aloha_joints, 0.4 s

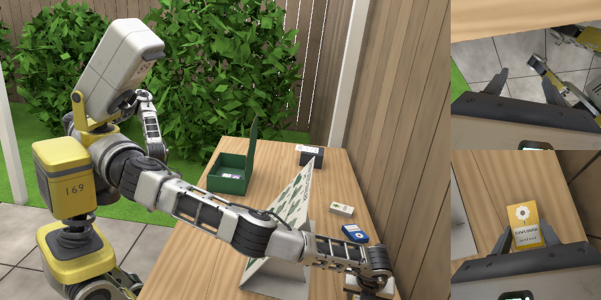R joints 71 69 -89 37 124 -63 -74, 468 -627 42, 39 18 -90, 52 -86 5, 54. L joints 96 26 -116 135 76 -70 41, 249 76 52, 0 0 -100, -94 -34 0, 70. Torso joints 372. Base. Camera -273 -908 749, 59 70 -39, 77 -63 5
[1.670, 0.446, -2.025, 2.357, 1.335, -1.218, 0.710, 0.64, 1.231, 1.209, -1.548, 0.645, 2.161, -1.097, -1.298, 0.49, 0.372, 0.000, 0.000, 0.000]

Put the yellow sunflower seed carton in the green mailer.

[1.670, 0.446, -2.025, 2.357, 1.335, -1.218, 0.710, 0.64, 1.325, 1.287, -1.531, 0.746, 2.070, -1.165, -1.223, 0.40, 0.372, 0.000, 0.000, 0.000]
